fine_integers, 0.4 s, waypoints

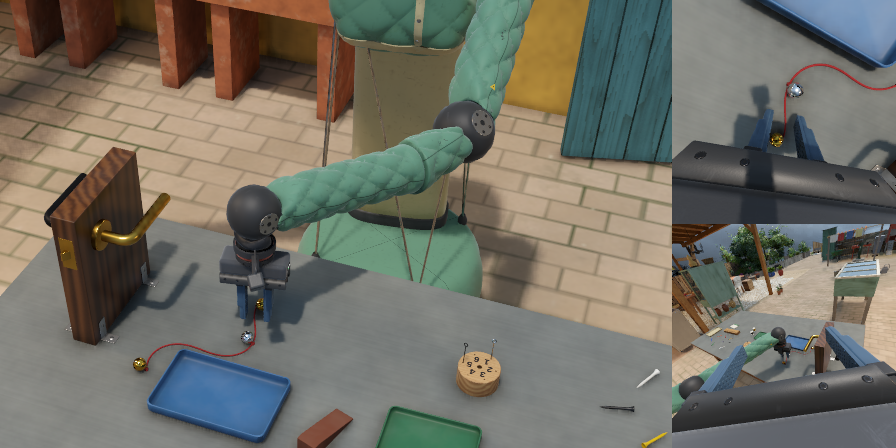R 622 -362 533, 89 41 -22, 43 -90 3, 110. L 990 -119 35, 6 0 -100, 5 -100 0, 30. Camera 2220 232 1277, -76 -13 -63, -19 98 2
62201,-36202,53321,-22123,-5282,-17896,11000,99019,-11878,3480,-31369,-793,-1016,3000

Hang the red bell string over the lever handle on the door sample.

62151,-36211,53345,-22122,-5289,-17909,11000,98850,-12146,825,-31364,-796,-1011,3000
